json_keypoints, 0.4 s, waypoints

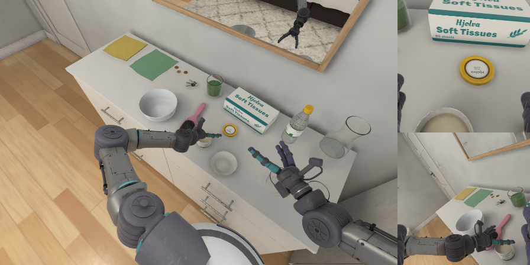R 297 55 388, 45 89 -7, 79 -43 -43, 83, tips 0 -50 96, 8 49 97, -8 49 97. L 420 289 112, 87 -8 -50, -9 -100 0, 83, tips 0 50 96, 8 -49 97, -8 -49 97. Camera 35 44 782, 43 34 -84, 62 -78 0
{"right": {"points": [242.9, -51.7, 396.3, 256.2, 77.5, 410.2, 337.7, 32.7, 365.5], "thumb": [0.0, -49.8, 96.1], "index": [7.6, 49.0, 96.9], "middle": [-7.6, 49.0, 96.9]}, "left": {"points": [315.8, 298.2, 171.9, 415.1, 237.8, 112.3, 424.3, 340.6, 112.7], "thumb": [0.0, 50.0, 96.0], "index": [7.6, -49.3, 96.7], "middle": [-7.6, -49.3, 96.7]}}

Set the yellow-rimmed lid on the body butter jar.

{"right": {"points": [243.1, -51.9, 396.2, 256.3, 77.3, 410.2, 337.8, 32.6, 365.4]}, "left": {"points": [432.5, 235.6, 121.9, 524.9, 197.5, 37.9, 516.8, 300.1, 45.8]}}
